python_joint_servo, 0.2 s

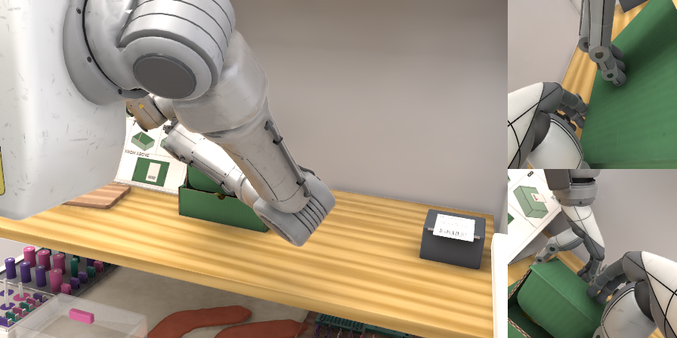R joints 42 14 -57 92 -1 -75 60, 682 47 110, 23 0 -97, 95 19 23, 56, tips 13 16 134, 25 89 136, 7 89 135, -12 88 132. L joints 83 34 -130 60 14 18 92, 769 121 58, 0 0 -100, -59 80 0, 85, tips 10 0 133, 25 -101 135, 6 -101 136, -11 -103 131. Torso joints 831. Base. Camera -403 -583 540, 85 43 -31, 46 -89 3
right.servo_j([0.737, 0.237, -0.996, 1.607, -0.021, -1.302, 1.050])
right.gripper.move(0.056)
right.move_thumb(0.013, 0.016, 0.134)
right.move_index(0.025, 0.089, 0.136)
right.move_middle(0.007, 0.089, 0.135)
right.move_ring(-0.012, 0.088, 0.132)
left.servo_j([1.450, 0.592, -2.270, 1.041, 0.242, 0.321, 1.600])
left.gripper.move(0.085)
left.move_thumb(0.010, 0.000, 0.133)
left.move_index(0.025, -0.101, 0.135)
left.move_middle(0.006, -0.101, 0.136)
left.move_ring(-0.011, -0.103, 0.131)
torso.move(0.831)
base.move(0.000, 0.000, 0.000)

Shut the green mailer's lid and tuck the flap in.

right.servo_j([0.722, 0.235, -1.000, 1.609, -0.025, -1.294, 1.052])
right.gripper.move(0.043)
right.move_thumb(0.014, 0.021, 0.134)
right.move_index(0.025, 0.091, 0.136)
right.move_middle(0.007, 0.091, 0.135)
right.move_ring(-0.012, 0.091, 0.132)
left.servo_j([1.448, 0.594, -2.266, 1.044, 0.237, 0.329, 1.590])
left.gripper.move(0.083)
left.move_index(0.027, -0.098, 0.136)
